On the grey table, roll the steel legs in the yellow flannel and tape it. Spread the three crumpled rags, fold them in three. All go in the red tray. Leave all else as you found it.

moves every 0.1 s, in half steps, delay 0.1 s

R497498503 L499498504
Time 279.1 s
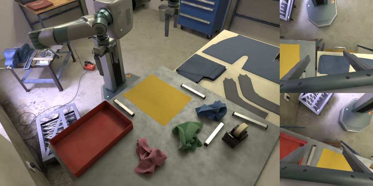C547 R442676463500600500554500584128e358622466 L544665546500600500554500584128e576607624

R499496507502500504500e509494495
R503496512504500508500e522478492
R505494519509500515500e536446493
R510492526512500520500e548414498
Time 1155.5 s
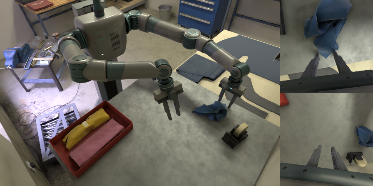C547 R530688378524594475589489544037e429620398 L616724424500600500432500573054e567649494

hold
L492498504
L495500503
L495500503
L495500503500500500493
hold
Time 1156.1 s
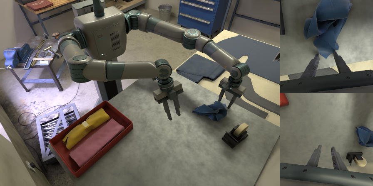C547 R530687378524594475589489544037e429620398 L616724424500600500432500573054e566649494

hold
hold
L495500503500500500492
hold
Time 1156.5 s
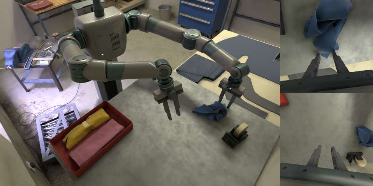C547 R530687378524594475589489544037e429620398 L616724424500600500432500573039e566649494

hold
hold
L493500505500500500494
hold
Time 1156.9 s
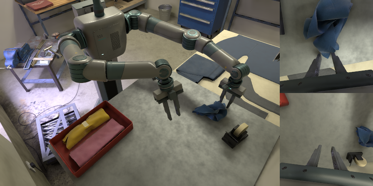C547 R530688378524594475589489544037e429620398 L616725424500600500432500573033e566649494

hold
hold
L493502505500500500493
hold
hold
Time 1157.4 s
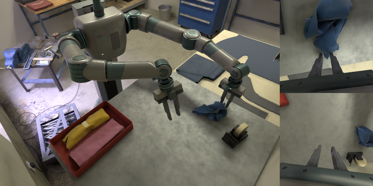C547 R530687378524594475589489544037e429620398 L616725424500600500432500573026e566649494

hold
L495502503500500500493
hold
L495500503
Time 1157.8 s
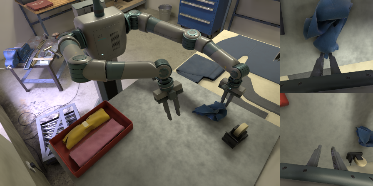C547 R530687378524594475589489544037e429620398 L616725424500600500432500573019e566649494

hold
L495502503500500500493
hold
hold
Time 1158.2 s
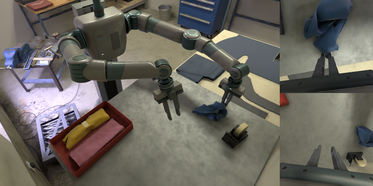C547 R530687378524594475589489544037e429620398 L616725424500600500432500573012e566650494

R497498500 L493500505
L493500505500500500496
L493502505
hold
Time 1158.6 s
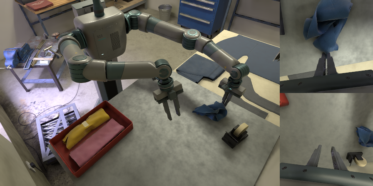C547 R530688378524594475589489544037e429620398 L616725424500600500432500573006e566649494

hold
L495500503500500500495
hold
hold
L495502503
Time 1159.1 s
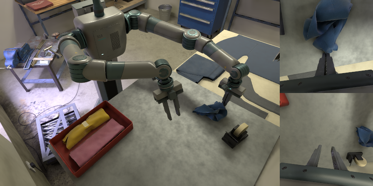C547 R530687378524594475589489544037e429620398 L616725424500600500432500574003e566649494

hold
hold
L495500503
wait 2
R493498502502504501500 L493492505
R489496501503508505500 L493484505498500499500
R482494501507516511500 L491468505497500497500
R475492503510520516500 L488454506
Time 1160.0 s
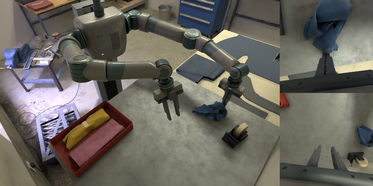C547 R529687378521595476591490540037e430620398 L615723424501600499432501574003e568648497

R470492502512524517500 L485448506495500496500
R468494502513526518500 L485446506497500495500
R469494501516526515500 L485446503497500495500
R469494501517526511500 L483446502495500496500
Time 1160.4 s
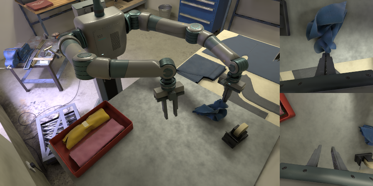C547 R525686378508598482597497526037e434619401 L614715425504600497432504574003e572643503

R470494502521528506500 L483446502495498496500
R471492505522530502500 L482446501494498495500
R472492506523530500500 L480446499494500495500
R472490506524530499500 L480446499494500495500
